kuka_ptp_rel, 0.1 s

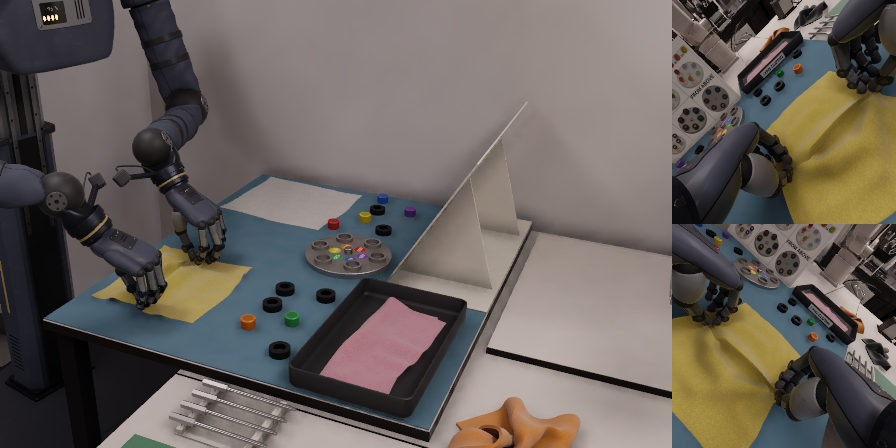R joints 27 47 -58 97 43 -39 19, 486 -179 22, -5 9 -99, 87 49 0, 0, tips 15 41 122, 21 54 124, 4 56 124, -13 52 121, -27 54 109. L joints 17 8 -58 94 -14 -79 63, 447 -12 14, -1 0 -100, -100 -6 1, 6, tips 16 -41 121, 20 -56 124, 4 -69 125, -12 -60 122, -28 -62 109. Torso joints 770. Base. Camera 1384 -927 670, -51 75 -41, 82 57 2

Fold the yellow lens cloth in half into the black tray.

L: PTP_REL {A1 0.06, A2 -0.05, A3 0.02, A4 -0.03, A5 0.03, A6 -0.04, A7 -0.04}
L: GRIP(3.9)
L: SET_ring({ring_x 0.0, ring_y 1.5, ring_z 0.0})
L: SET_little({little_x -0.1, little_y 1.6, little_z 0.0})
